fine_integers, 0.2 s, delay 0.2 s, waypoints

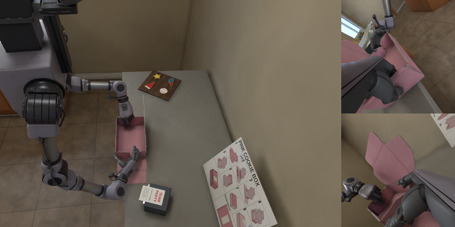R 288 -103 75, -15 98 -14, 97 17 15, 96, tips 15 -12 123, 26 105 125, 5 107 125, -11 40 66, -27 38 60. L 332 143 43, 25 2 -97, 10 99 5, 8, tips 15 -40 123, 22 -63 123, 5 -62 124, -12 -44 57, -28 -40 51. Base. Camera 266 -819 1252, 22 61 -76, 97 -24 8
28780,-10283,7493,-10978,-14943,-11448,9600,1538,-1219,12304,2582,10453,12475,500,10657,12538,-1130,4009,6624,-2706,3770,5981,33238,14301,4262,1599,28869,507,793,1509,-3957,12259,2191,-6264,12313,500,-6235,12351,-1187,-4404,5650,-2779,-4038,5087,0,0,0

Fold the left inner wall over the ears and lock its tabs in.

28710,-10258,7447,-10992,-14904,-11432,9600,1523,-1220,12306,2631,10535,12471,500,10478,12605,-1131,4011,6699,-2707,3768,6011,33334,14049,4724,1544,30439,-1109,4,1889,-6759,10774,2186,-5570,12178,500,-5292,11942,-1182,-4261,5598,-2757,-3949,5172,19,5,-3
